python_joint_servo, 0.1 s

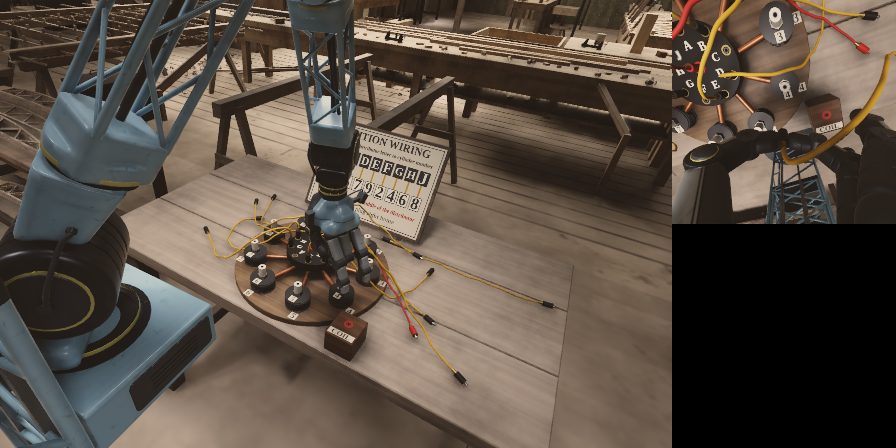R joints 46 28 33 132 146 -28 -52, 509 -144 1039, 0 0 -100, -41 -91 0, 7, tips 0 -17 157, 30 95 176, 0 13 160, -30 95 176. Torso joints 644. Base. Camera -124 -454 1621, 75 35 -56, 46 -88 6
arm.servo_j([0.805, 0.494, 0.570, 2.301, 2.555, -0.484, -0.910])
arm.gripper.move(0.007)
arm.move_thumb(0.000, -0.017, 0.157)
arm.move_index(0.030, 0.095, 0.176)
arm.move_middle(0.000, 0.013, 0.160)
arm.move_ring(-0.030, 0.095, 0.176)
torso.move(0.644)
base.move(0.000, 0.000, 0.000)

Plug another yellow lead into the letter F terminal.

arm.servo_j([0.698, 0.518, 0.546, 2.276, 2.549, -0.483, -0.615])
arm.gripper.move(0.000)
arm.move_thumb(0.000, -0.002, 0.148)
arm.move_index(0.030, 0.094, 0.176)
arm.move_middle(0.000, -0.014, 0.142)
arm.move_ring(-0.030, 0.094, 0.177)
